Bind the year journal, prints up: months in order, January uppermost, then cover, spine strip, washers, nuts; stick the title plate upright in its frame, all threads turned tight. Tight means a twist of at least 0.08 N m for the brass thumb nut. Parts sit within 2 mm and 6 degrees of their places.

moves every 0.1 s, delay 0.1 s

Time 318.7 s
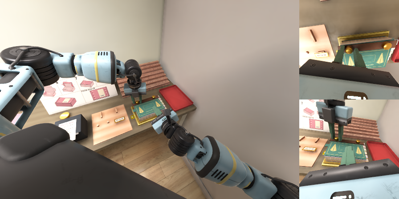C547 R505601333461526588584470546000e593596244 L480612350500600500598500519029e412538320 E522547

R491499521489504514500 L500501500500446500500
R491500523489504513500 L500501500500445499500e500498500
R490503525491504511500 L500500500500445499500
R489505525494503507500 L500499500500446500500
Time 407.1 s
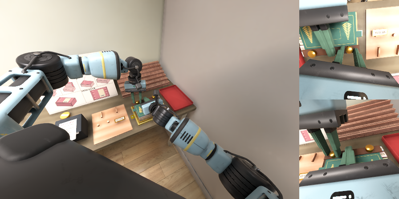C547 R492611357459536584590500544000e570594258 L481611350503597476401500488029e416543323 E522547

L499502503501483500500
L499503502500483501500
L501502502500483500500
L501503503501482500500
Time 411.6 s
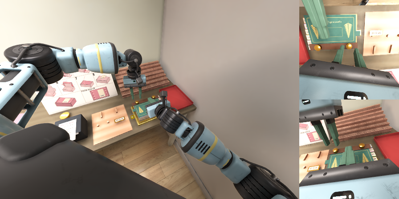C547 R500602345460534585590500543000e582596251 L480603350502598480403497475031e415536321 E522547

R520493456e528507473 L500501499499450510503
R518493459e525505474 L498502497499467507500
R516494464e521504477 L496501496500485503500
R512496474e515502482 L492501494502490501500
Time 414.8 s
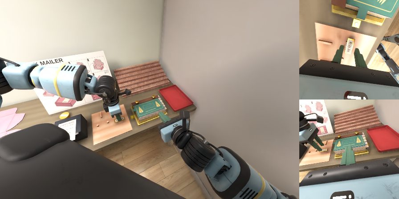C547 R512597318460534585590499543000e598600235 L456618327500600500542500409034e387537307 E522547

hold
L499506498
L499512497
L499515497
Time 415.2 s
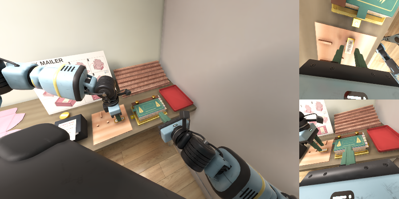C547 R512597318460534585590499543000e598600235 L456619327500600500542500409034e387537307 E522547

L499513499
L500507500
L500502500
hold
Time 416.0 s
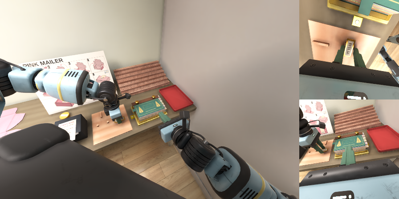C547 R512597318460534585590499543000e599600234 L455624327500600500543500410024e387539308 E522547

hold
hold
hold
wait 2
L500494500
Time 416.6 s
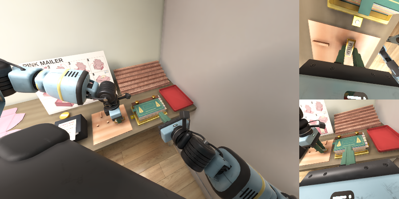C547 R512597318460534585590499543000e599600234 L455624327500600500543500410023e387539308 E522547

L501486500
L505473502
L510464505
L520462508e515482509
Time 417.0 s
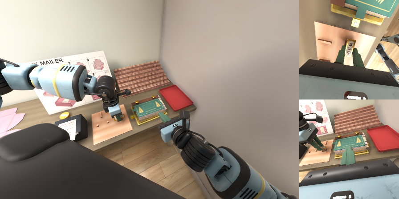C547 R512597318460534585590499543000e599600235 L457616327500600500543500410023e387537307 E522547

L530467512e525480514
L540482516
L546497518500501501500
L549504519
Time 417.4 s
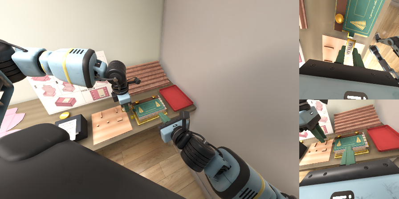C547 R512597318460534585590499543000e599600234 L471605333500600499543500410023e397530313 E522547

L548507519
L544507517
L539506516
L529505512
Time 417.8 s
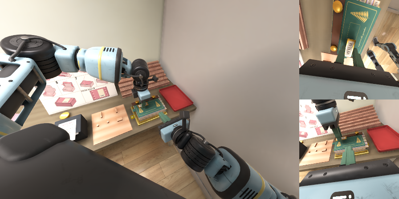C547 R512597318460534585590499543000e598600234 L491607341499600500542500409023e418532321 E522547

L518503507e519501503
Re500500500 L508501503e508498501
hold
L500499500500500499500
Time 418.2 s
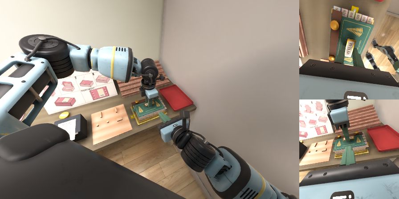C547 R512596318460534585590499543000e598600235 L498608344499600500543500409023e427533323 E522547

hold
hold
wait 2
L499504500
L498508500500501500500
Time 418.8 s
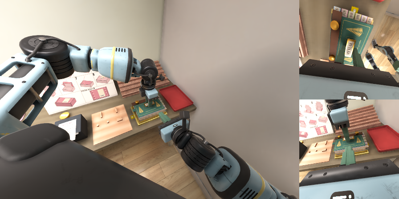C547 R512597318460534585590499543000e599600234 L498608344500600500542500409023e427532323 E522547

L498509500
L499507500
L499505500
L500504500
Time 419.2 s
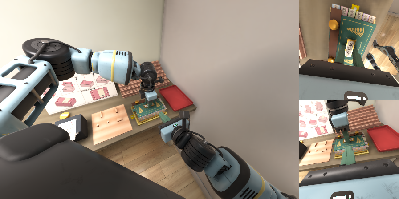C547 R512597318460534585590499543000e599600234 L497612344500600500542500409023e427534323 E522547

L500504500
L500504500
hold
hold
L500501500
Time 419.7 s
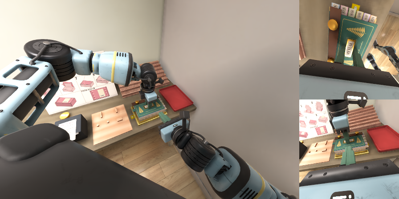C547 R512597318460534585590499543000e599600235 L497613344500600500542500409023e427535323 E522547

L500500500500501500510
L500499500500501500508
hold
hold
hold
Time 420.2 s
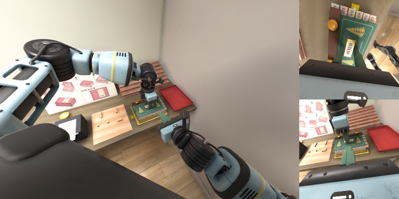C547 R512597318460534585590499543000e599600234 L497613344500600500541500409031e427535323 E522547

L500496500
L500493500500500500469
hold
hold
L500500500
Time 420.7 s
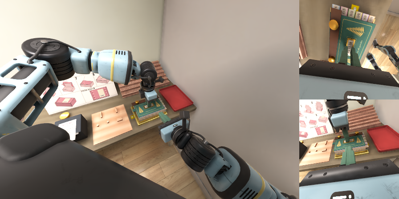C547 R512597318460534585590499543000e599600235 L497611344500600500541500409002e426534323 E522547

hold
L500503500
L500506500
L500508500
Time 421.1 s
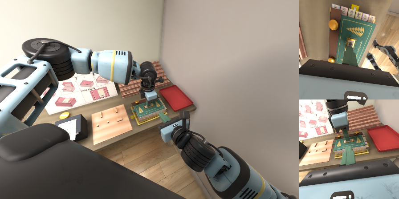C547 R512597318460534585590499543000e599600235 L497612344500600500541500409000e426534323 E522547

L500508500
L500508500
hold
hold
L500500500
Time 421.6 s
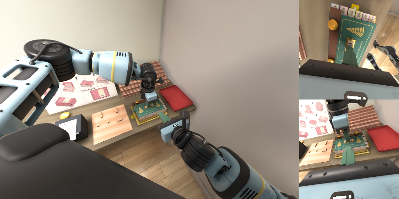C547 R512597318460534585590499543000e599600235 L497613344500600500541500409000e427535323 E522547

L500490501500500501540
L499476503500500500540
L497466505500500500540e494481497
L495461509500500500540
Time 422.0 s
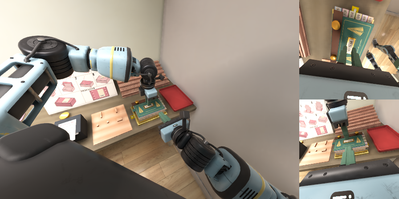C547 R512597318460534585590500543000e598600234 L497606345500600500541500409022e426533323 E522547

L495458512500500500531
R500501500 L495460511
L496465509
L497476507
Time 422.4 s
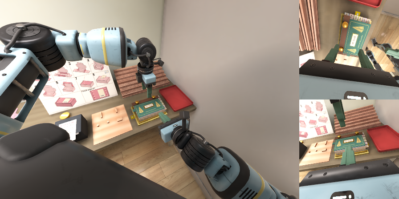C547 R512597318460534585590499543000e599600234 L495589349500600500541500409060e424525321 E522547

L498485505
hold
L500498501
hold
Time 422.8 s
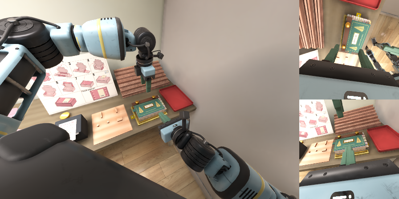C547 R512597318460534585590499543000e599600234 L494583351500600500541500409060e423522320 E522547

hold
R504495491500500501540
R508490482500500501540
R510489479500501500540
R509489481500501500540
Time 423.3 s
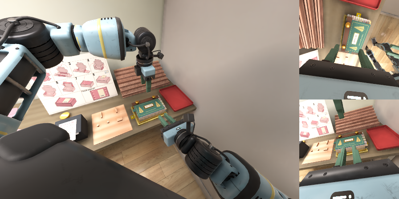C547 R515594312460534585591500542033e602600231 L494583351500600500541500409060e423522321 E522547

R505493489500500500527
R502498496
hold
hold
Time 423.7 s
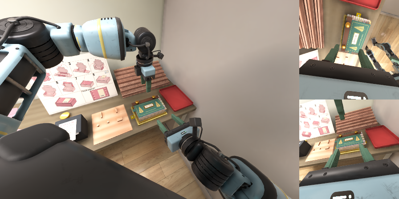C547 R517592309460534585591500542060e603599229 L494583351500600500541500409060e424522321 E522547

hold
hold
hold
R500499501
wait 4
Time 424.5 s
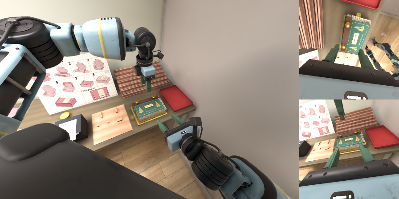C547 R517592309460534585591500542060e603599230 L494583351500600500541500409060e424522320 E522547

hold
hold
hold
hold
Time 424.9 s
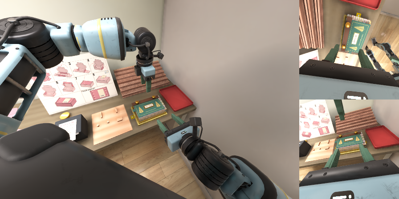C547 R516592309460534585591500542060e603599230 L494583351500600500541500409060e424522320 E522547

hold
